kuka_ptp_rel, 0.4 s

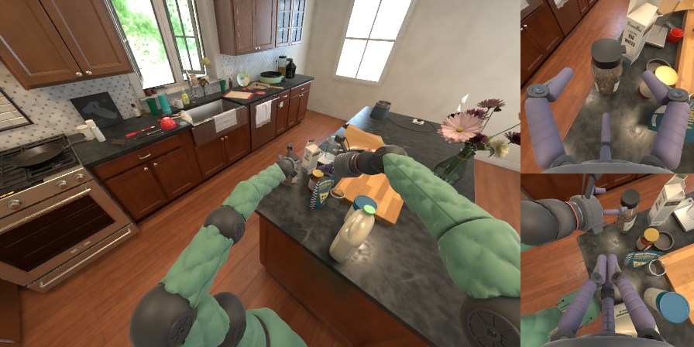R joints -32 33 8 69 20 46 99, 589 224 372, 23 71 -67, 94 2 35, 4. L joints 14 -21 90 33 120 -20 73, 678 430 232, 78 34 -52, 58 -71 40, 102. Torso joints 247. Camera 38 59 811, 55 50 -67, 67 -74 0

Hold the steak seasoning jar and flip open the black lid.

R: PTP_REL {A1 -0.74, A2 1.97, A3 0.30, A4 -0.93, A5 -2.51, A6 -0.86, A7 1.87}
R: GRIP(7.1)
L: PTP_REL {A1 -0.02, A2 8.07, A3 -6.54, A4 0.70, A5 -3.54, A6 -1.93, A7 6.42}
